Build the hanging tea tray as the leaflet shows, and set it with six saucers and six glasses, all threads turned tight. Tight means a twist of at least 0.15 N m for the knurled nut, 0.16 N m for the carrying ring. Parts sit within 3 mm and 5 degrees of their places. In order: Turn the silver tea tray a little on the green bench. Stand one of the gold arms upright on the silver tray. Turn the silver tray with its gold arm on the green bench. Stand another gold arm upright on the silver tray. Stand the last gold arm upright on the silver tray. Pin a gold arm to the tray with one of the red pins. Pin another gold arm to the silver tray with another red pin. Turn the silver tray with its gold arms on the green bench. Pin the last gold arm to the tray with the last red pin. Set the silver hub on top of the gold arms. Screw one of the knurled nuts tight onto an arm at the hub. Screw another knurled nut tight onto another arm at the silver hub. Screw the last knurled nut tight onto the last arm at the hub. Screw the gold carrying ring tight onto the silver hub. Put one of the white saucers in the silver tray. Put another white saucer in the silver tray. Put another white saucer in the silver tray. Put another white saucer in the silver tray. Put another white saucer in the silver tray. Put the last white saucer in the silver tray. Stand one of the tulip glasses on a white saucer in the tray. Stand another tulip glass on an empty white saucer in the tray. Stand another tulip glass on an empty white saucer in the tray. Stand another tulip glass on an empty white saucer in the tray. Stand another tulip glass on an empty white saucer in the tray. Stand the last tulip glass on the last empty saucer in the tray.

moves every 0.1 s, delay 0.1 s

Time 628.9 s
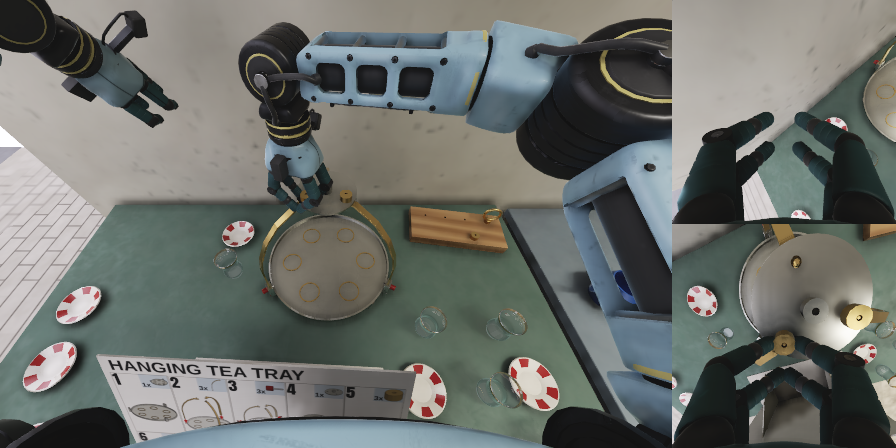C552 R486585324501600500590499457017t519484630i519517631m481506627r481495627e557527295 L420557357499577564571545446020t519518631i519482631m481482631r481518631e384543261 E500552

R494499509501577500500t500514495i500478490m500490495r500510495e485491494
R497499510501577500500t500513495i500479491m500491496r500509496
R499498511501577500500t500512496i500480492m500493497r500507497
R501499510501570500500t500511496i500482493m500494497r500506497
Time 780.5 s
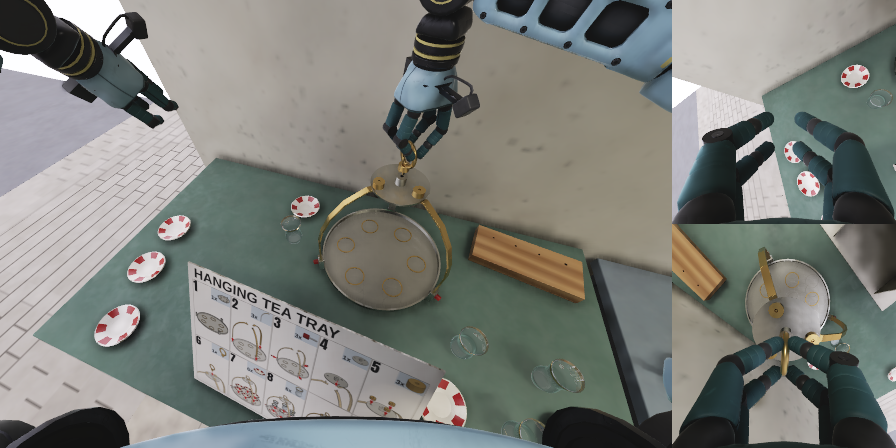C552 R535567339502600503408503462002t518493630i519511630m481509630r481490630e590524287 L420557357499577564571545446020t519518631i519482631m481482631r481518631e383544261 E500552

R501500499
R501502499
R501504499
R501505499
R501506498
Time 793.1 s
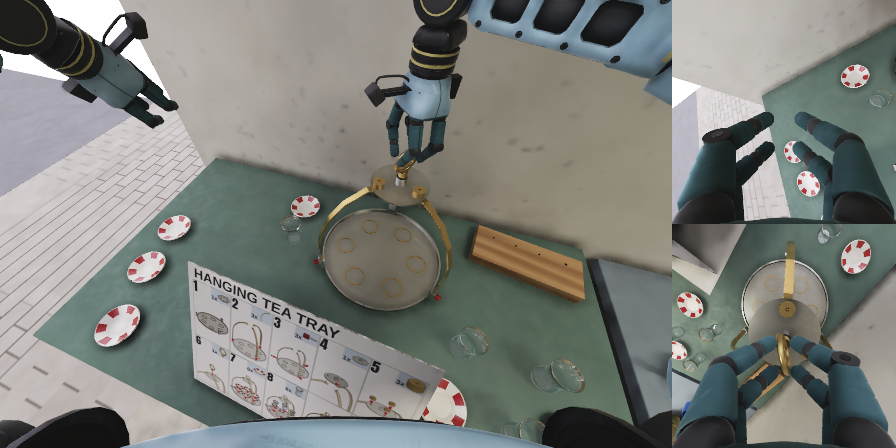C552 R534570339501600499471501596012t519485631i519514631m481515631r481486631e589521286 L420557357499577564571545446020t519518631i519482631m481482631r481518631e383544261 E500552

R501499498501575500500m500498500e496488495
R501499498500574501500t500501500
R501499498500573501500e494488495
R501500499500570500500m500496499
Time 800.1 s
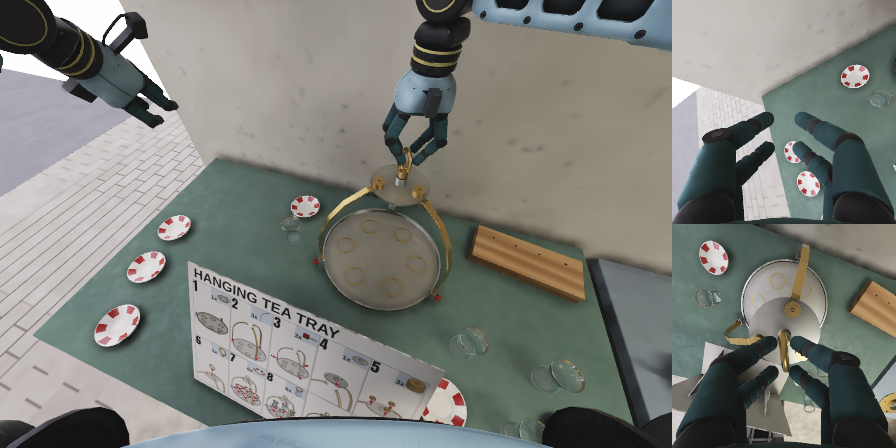C552 R534569339500600500600500500012t519486631i519514631m481513631r481486631e587514283 L420557357499577564571545446020t519518631i519482631m481482631r481518631e383544261 E500552

R501485499500460500500m500502501
R501491499500446500500e500505504
R501496499500437500500m500502501e500507505
R501499499500431500500e501509505
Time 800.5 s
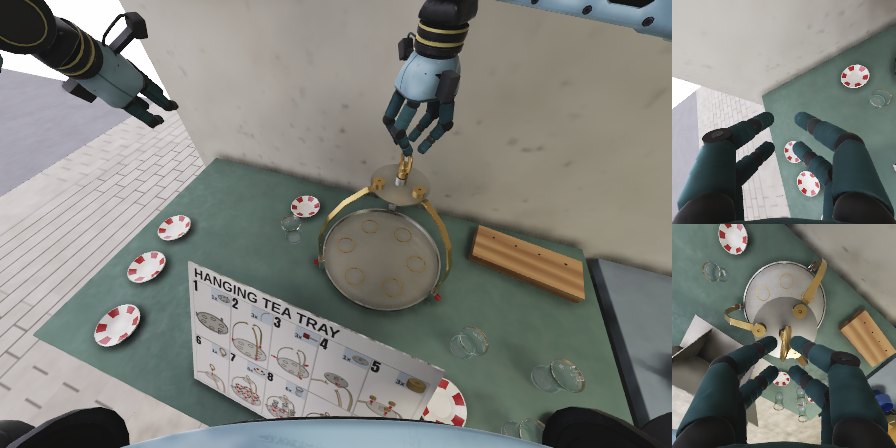C552 R534564339500600500593500537012t519486631i519514631m481513631r481486631e587515283 L420557357499577564571545446020t519518631i519482631m481482631r481518631e383544261 E500552

R501499499500429500500
R501499499500427500500
R502500499500427500500e502510506
R502500499500426500500
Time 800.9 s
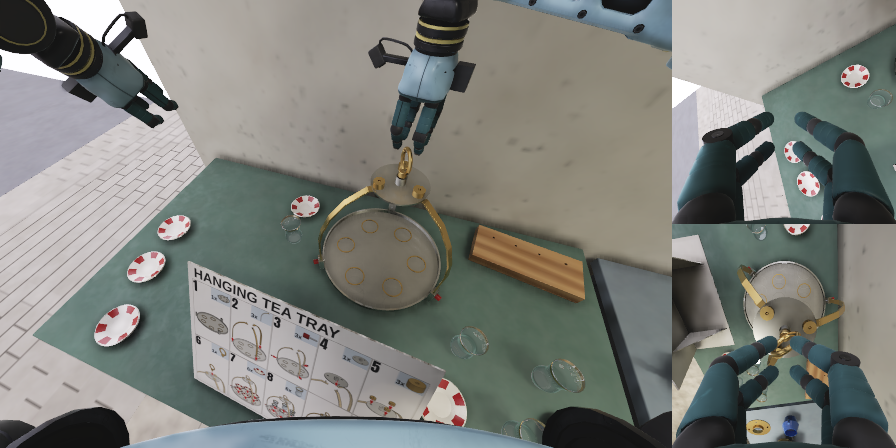C552 R534563339500600500548500587012t519486631i519514631m481514631r481486631e588518285 L420557357499577564571545446020t519518631i519482631m481482631r481518631e383544261 E500552

R501500499500426500500
R501500498500425500500e501509505
R500500498500425500500
R501500499500425500500
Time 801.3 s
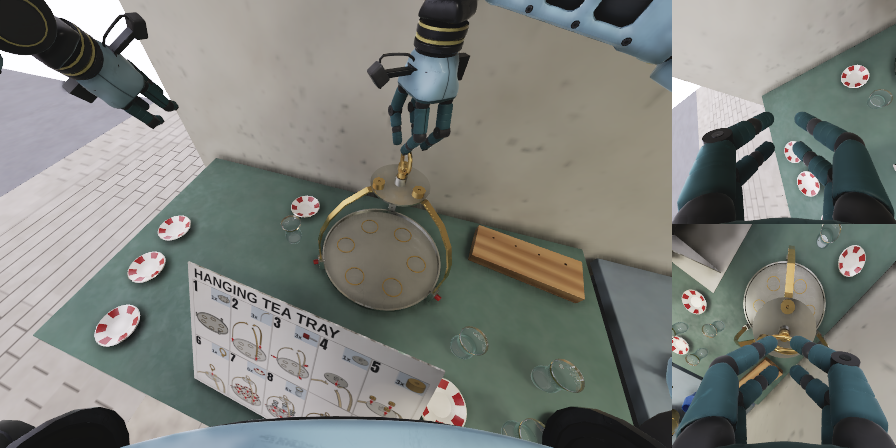C552 R534564339501600500458500591012t519486631i519514631m481514631r481486631e589521286 L420557357499577564571545446020t519518631i519482631m481482631r481518631e383544261 E500552

R501500499500428500500e500508504
R501500499500431500500
R501501499500443500500
R501504498500460500500
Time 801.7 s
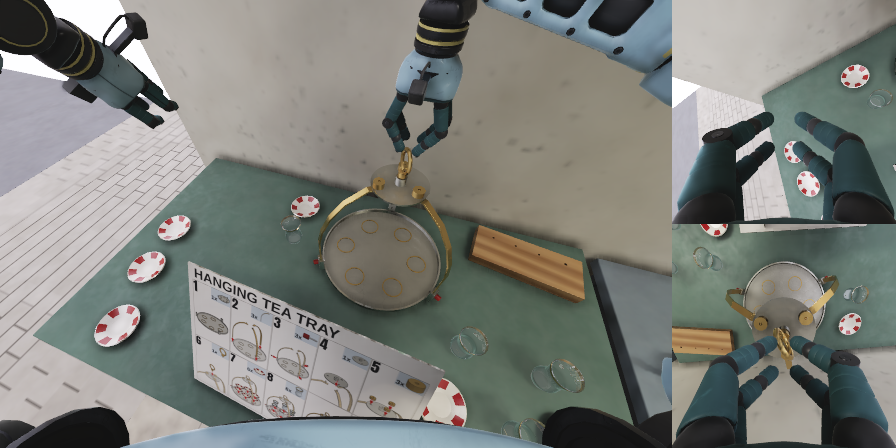C552 R534564339500600500405500532012t519486631i519514631m481514631r481486631e589524287 L420557357499577564571545446020t519518631i519482631m481482631r481518631e383544261 E500552

R501509498500477500500
R501514499
R501516499500498500500
R501515499500505500500
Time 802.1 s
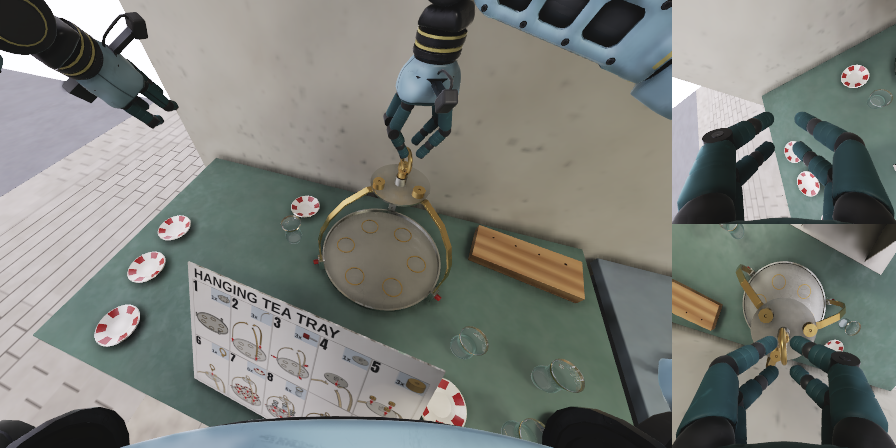C552 R534566339500600500400500496012t519486631i519514631m481514631r481486631e590526288 L420557357499577564571545446020t519518631i519482631m481482631r481518631e383544261 E500552

R500510499500517500500e500500500
R501506499500535500500e499496499
R501502498500551500500e498494498
R501500498500564500500
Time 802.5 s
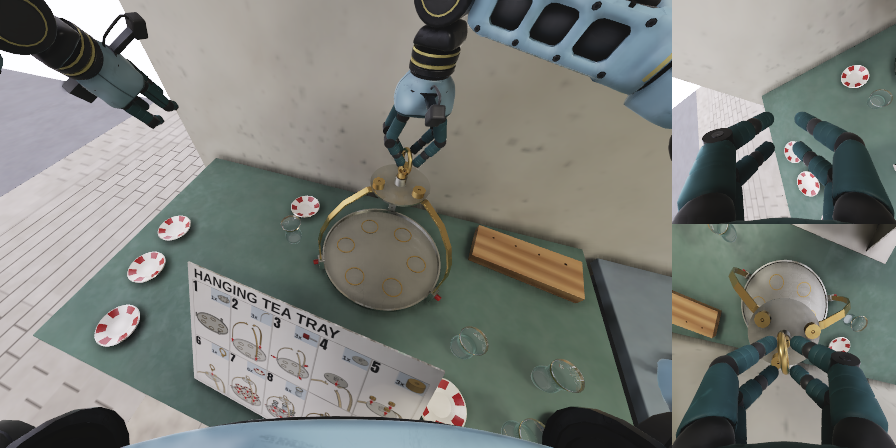C552 R534570339501600500401501512012t519485631i519514631m481514631r481486631e590527288 L420557357499577564571545446020t519518631i519482631m481482631r481518631e383544261 E500552

R500500499500570500500e497493498
R501500499500573500500t500501499
R501500499500574500500
R501500499500575500500m500498499e497491497
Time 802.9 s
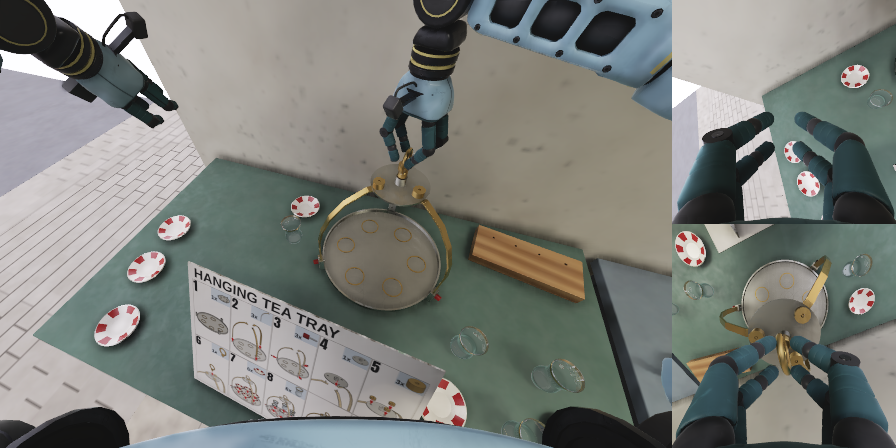C552 R534570339501600500427501568013t519485632i519514631m481515632r481486631e590524287 L420557357499577564571545446020t519518631i519482631m481482631r481518631e383544261 E500552

R501499499501575500500
R501499499501575500500
R501499498501575500500e497490496
R501499498500575501500m500497499
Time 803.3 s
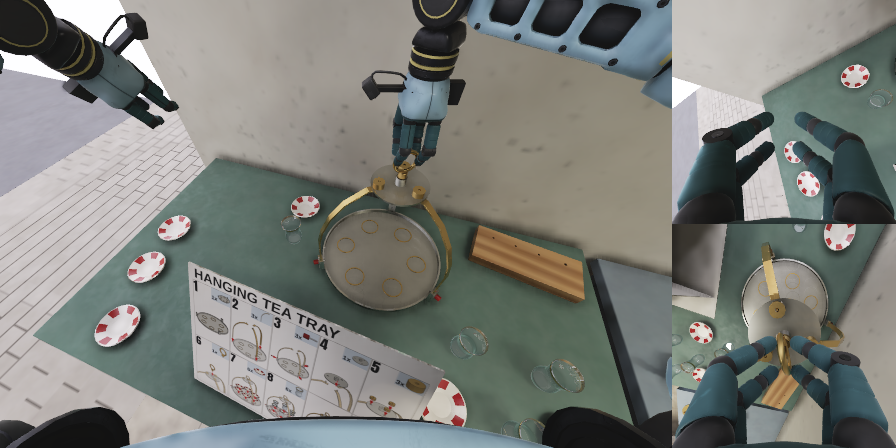C552 R534570339501600500512500599012t519485631i519514631m481516631r481486631e589522286 L420558357499577564571545446020t519518631i519482631m481482631r481518631e383544261 E500552

R501499498500574501500t500502500e496489495
R501500498500572500500m500496499
R501500498500566500500
R501500498500558500500m500496499e495491496
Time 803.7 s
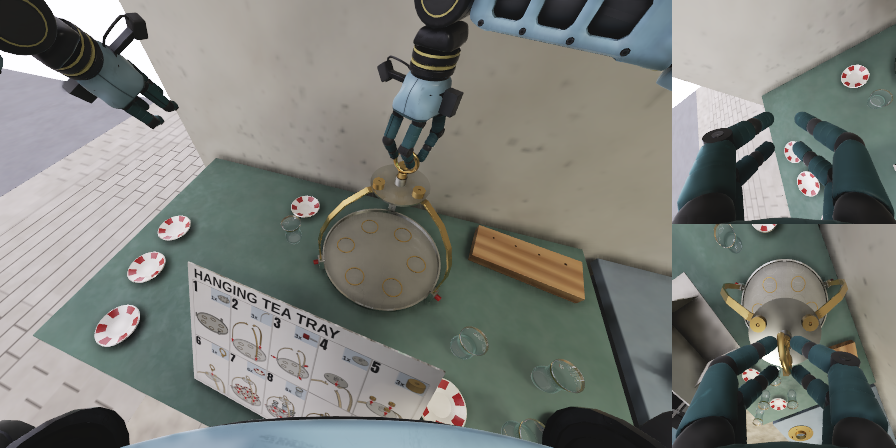C552 R534570339500600499582501558012t519486631i519514631m481516631r481486631e588518285 L420557357499577564571545446020t519518631i519482631m481482631r481518631e383544261 E500552

R501499499500548500500m500496499
R501499499500537500500
R501499499500525500500
R500499499500514500500t500500499
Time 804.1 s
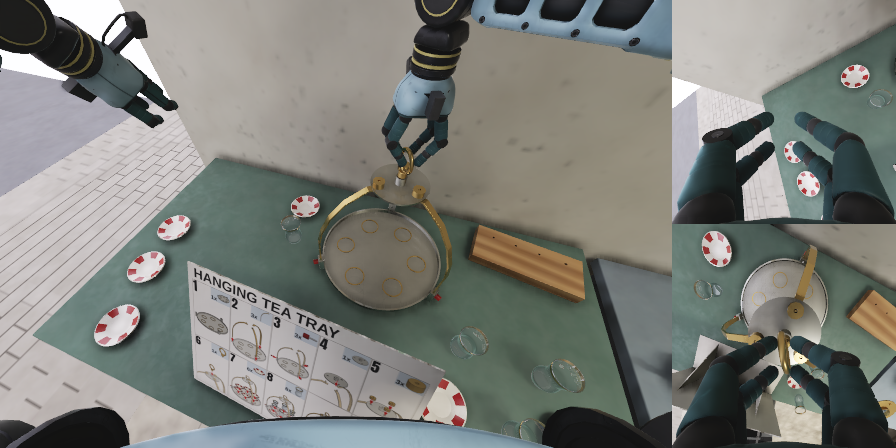C552 R534570339500600499600500508011t519486631i519514631m481514631r481486631e587516283 L420557357499577564571545446020t519518631i519482631m481482631r481518631e383544261 E500552

hold
hold
Rt500500501
Rt500500501
